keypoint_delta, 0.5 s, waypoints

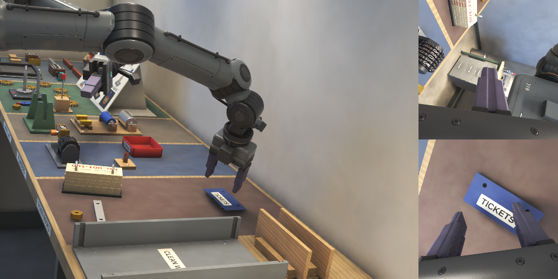R 114 514 1454, -8 94 34, 88 23 -42, 68. L -259 390 1615, -18 34 -92, -7 -94 -34, 0. Base. Camera 577, 4 28 96, 99 -15 0

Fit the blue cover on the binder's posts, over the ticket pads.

R523506495467493477485487552 L500500500 B500500500
